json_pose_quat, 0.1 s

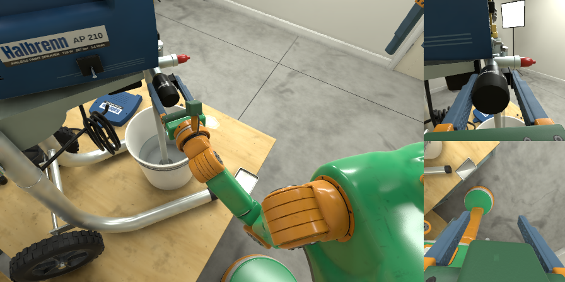R 337 -181 718, 0 0 -100, 0 -100 0, 80. L 445 315 592, 98 20 2, 20 -98 2, 53. Camera -13 345 1023, 54 -19 -82, -24 -97 6
{"right": {"position": [0.337, -0.181, 0.718], "rotation": [0.000, 1.000, 0.000, -0.001], "gripper": 0.080}, "left": {"position": [0.445, 0.315, 0.592], "rotation": [0.066, -0.696, -0.076, -0.710], "gripper": 0.053}}

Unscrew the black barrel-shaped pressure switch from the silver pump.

{"right": {"position": [0.336, -0.181, 0.718], "rotation": [0.000, 1.000, 0.000, 0.000]}, "left": {"position": [0.445, 0.316, 0.595], "rotation": [0.073, -0.691, -0.077, -0.715], "gripper": 0.043}}
